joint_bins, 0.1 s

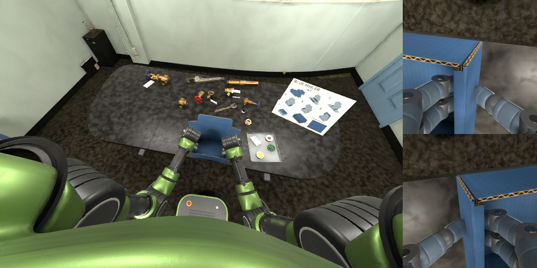R joints -20 -4 105 -28 -104 -69, 443 -117 867, 16 23 -96, 5 97 24, 3, tips 0 -10 144, 12 10 147, -12 10 146. L joints -19 -2 103 -27 -99 -79, 462 111 867, 11 -25 -96, 12 96 -24, 3, tips 0 10 144, 12 -11 146, -12 -10 146. Torso joints 706. Base. Camera 99 7 1696, 50 6 -86, 13 -99 0

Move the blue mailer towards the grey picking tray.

128 128 128 128 128 128 0 128 128 128 128 128 128 128 128 128 128 128 128 128 128 128 0 128 128 128 128 128 128 128 128 128 128 129 110 130
